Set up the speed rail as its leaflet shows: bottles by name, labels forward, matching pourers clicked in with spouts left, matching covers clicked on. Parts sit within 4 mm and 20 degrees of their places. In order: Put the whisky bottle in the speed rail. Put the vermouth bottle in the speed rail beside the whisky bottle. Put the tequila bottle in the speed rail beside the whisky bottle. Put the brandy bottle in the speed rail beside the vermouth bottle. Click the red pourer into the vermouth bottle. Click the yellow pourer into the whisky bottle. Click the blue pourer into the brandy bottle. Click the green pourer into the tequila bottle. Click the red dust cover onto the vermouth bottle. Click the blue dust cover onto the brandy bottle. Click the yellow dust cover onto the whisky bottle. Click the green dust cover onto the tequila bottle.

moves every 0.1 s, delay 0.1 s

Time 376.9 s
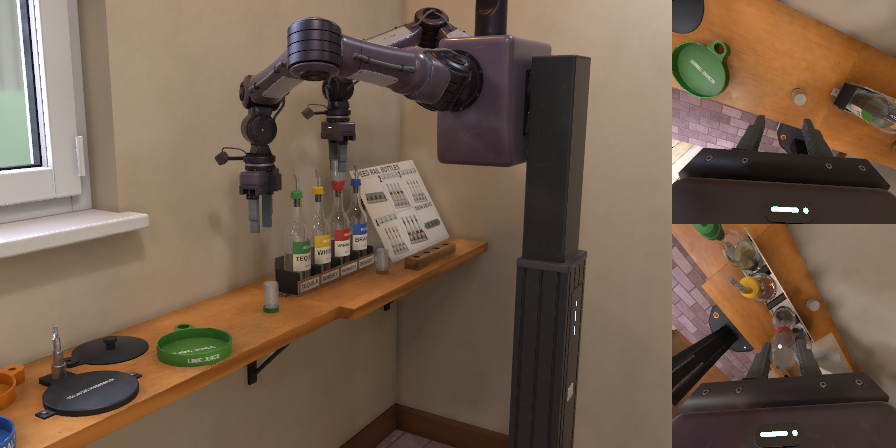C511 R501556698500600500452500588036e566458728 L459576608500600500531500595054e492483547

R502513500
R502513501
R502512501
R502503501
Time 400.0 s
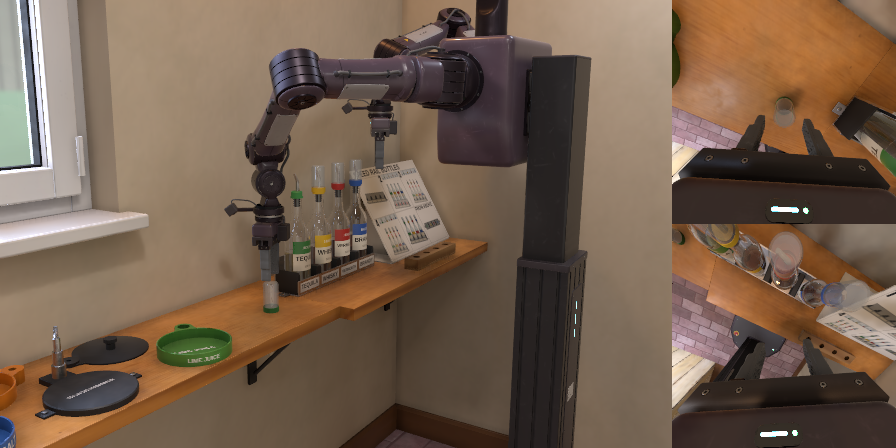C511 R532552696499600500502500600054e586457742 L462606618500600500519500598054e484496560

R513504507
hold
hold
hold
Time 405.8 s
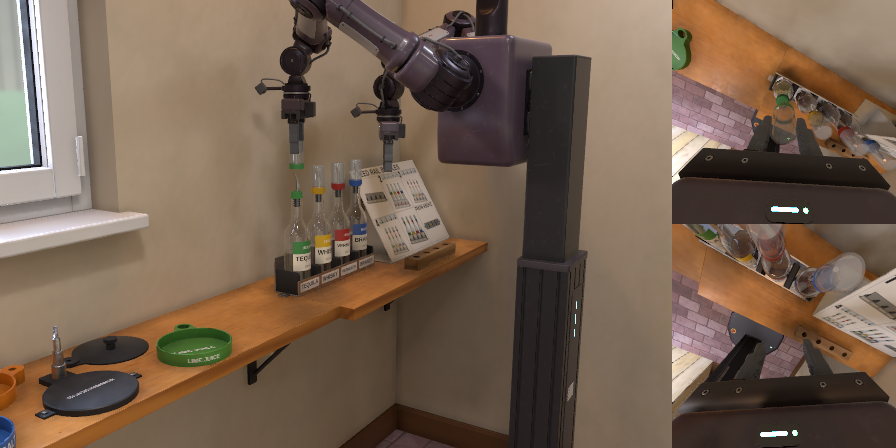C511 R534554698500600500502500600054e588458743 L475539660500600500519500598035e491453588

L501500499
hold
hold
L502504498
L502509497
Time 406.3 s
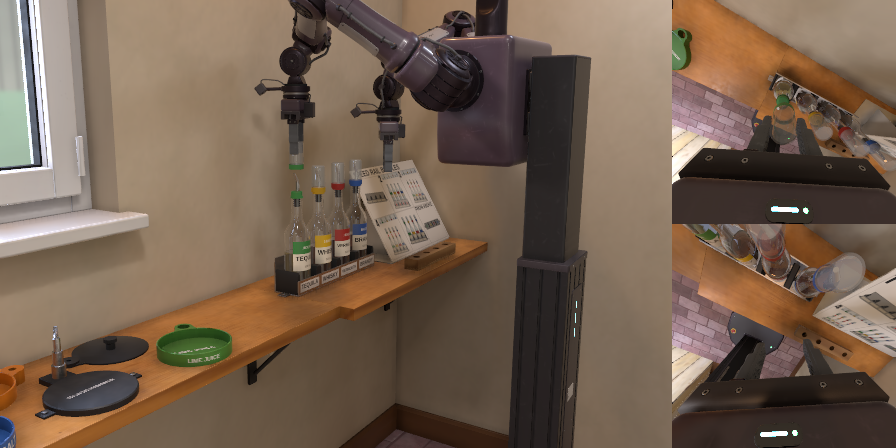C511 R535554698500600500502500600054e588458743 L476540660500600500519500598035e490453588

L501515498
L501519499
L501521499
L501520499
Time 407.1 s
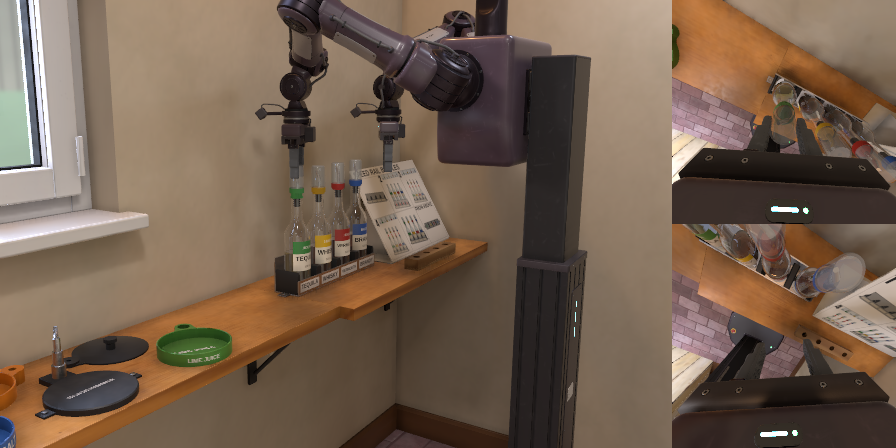C511 R534554698500600500502500600054e588458743 L476555659500600500519500598035e486460589

L501511500
L501514499
L501514499
L501511499
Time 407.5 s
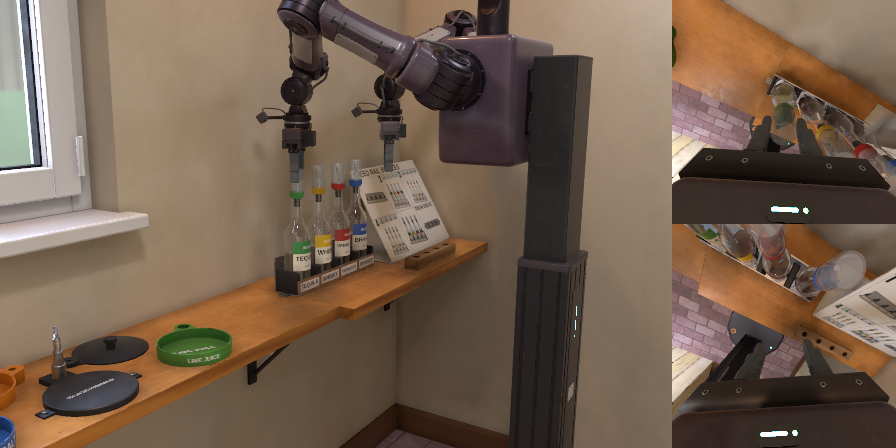C511 R535554698500600500502500600054e588458743 L476557660499600500519500598035e486461590

L501503499
L501496499e503496501
L501494499
hold
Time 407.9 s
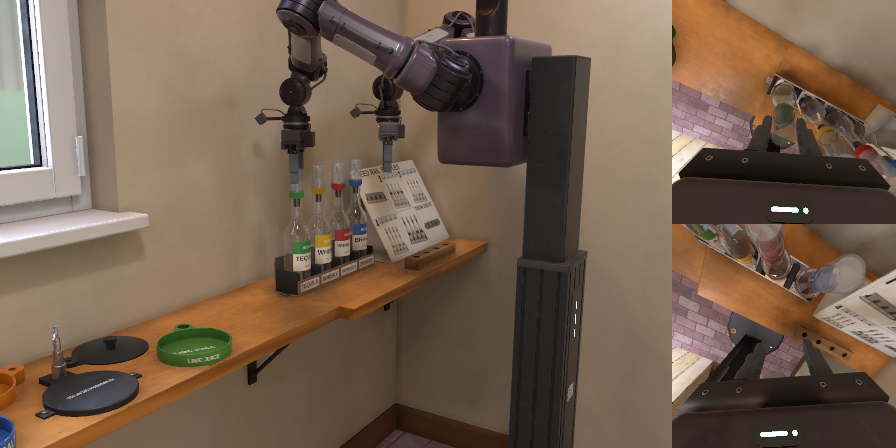C511 R534554698500600500502500600054e588458743 L475556660500600500519500598035e486460590

L503494499
hold
hold
hold
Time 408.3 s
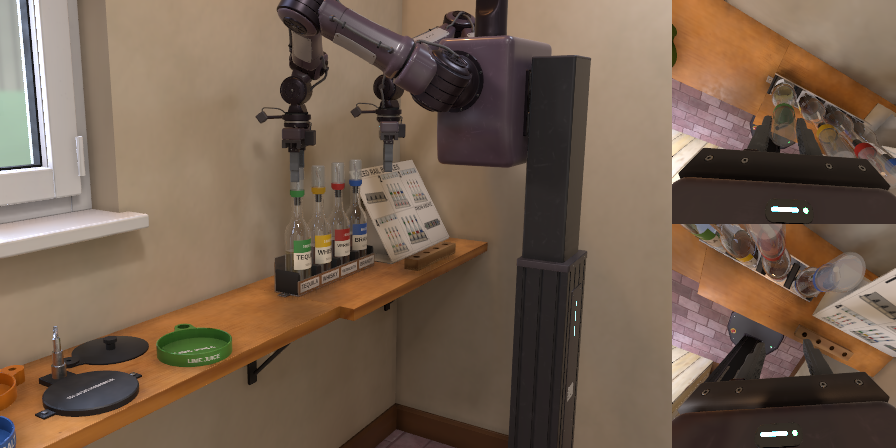C511 R535554698500600500502500600054e588458743 L476556659500600500519500598035e486460589

L500499500500500500510
L500500500499500500519
hold
L502498499
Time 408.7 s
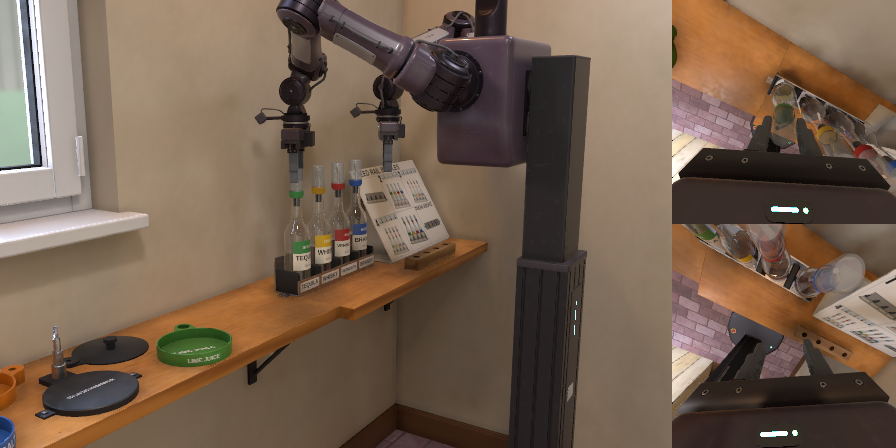C511 R534554698500600500502500600054e588458743 L475556660500600499519501598046e486460590

hold
L501499499
L501489499
L502478499
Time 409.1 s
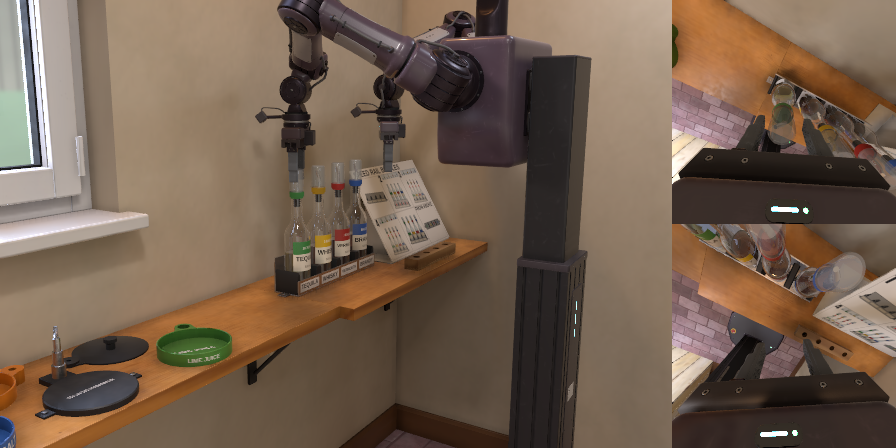C511 R534554698500600500502500600054e588458743 L475554660500600499519501598054e487459590

L505476497
L511480493
L521490486
L531501479
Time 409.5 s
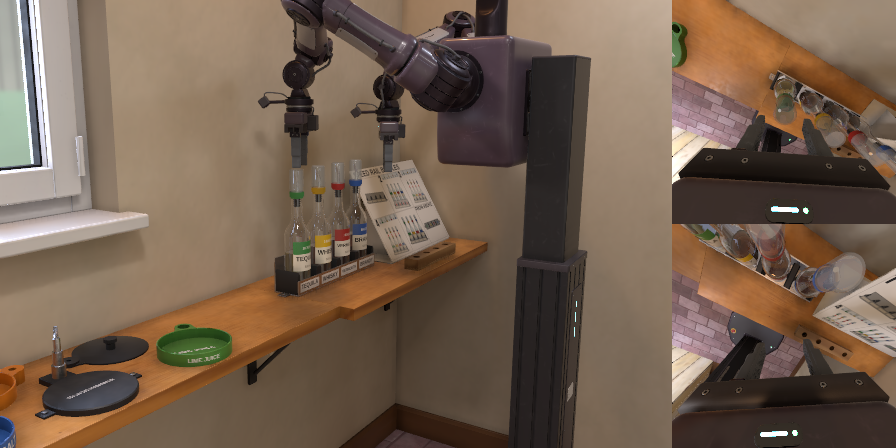C511 R535554698500600500502500600054e588458743 L480546656500600499519501598054e489456585

L538511475e500503479
L540516473e499505480
L534515477e498506485
L525511484
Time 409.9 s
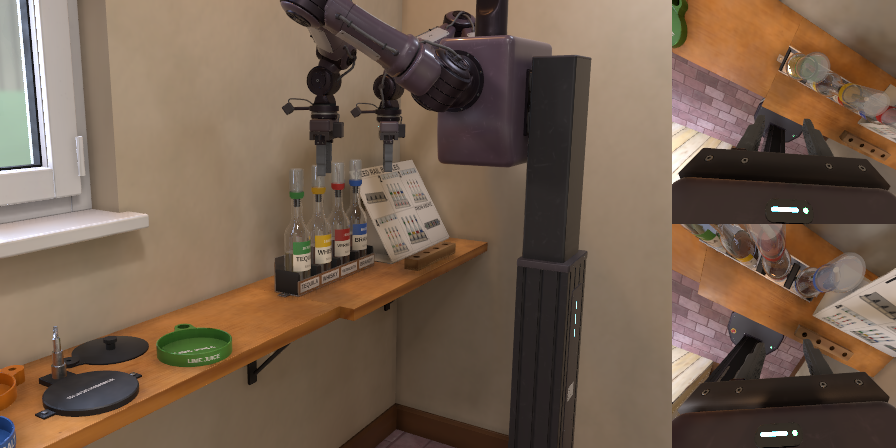C511 R535554698500600500502500600054e588458743 L496552646500600500519500598054e489458576

L513506492
hold
hold
hold
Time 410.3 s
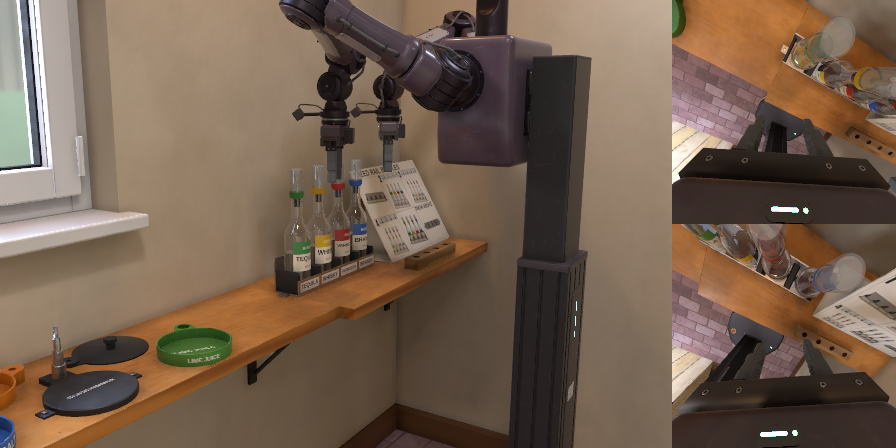C511 R534554698500600500502500600054e588458743 L499553644500600499519501598054e489459575

L502499500
hold
hold
hold
hold
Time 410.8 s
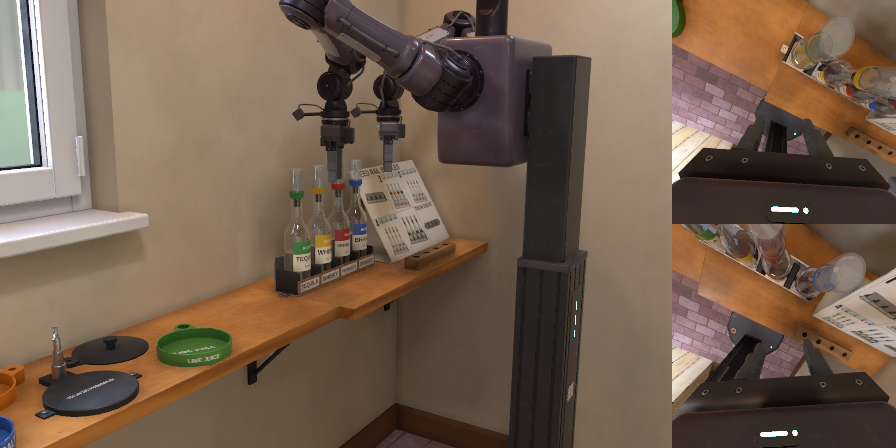C511 R534554698500600500502500600054e588458743 L499553644500600499519501598054e489459575

hold
hold
hold
hold
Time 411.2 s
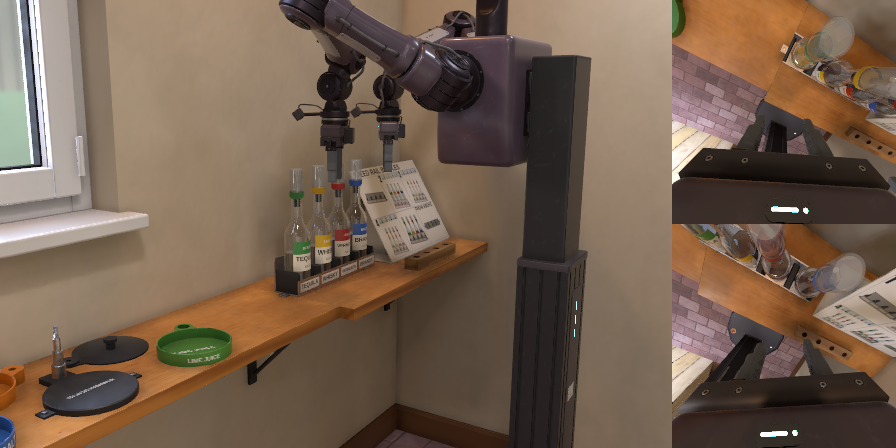C511 R534554698500600500502500600054e588458743 L499553644500600499519501598054e489459575

hold
hold
hold
hold
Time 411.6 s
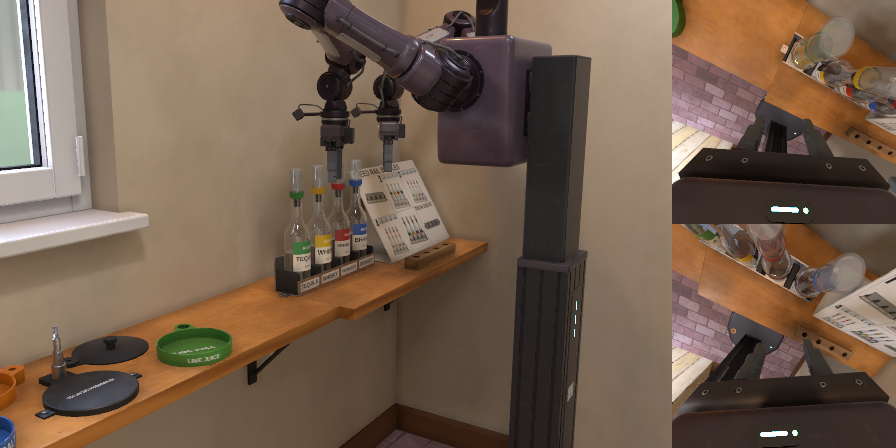C511 R534554698500600500502500600054e588458743 L499553644500600499519501598054e489459575

done
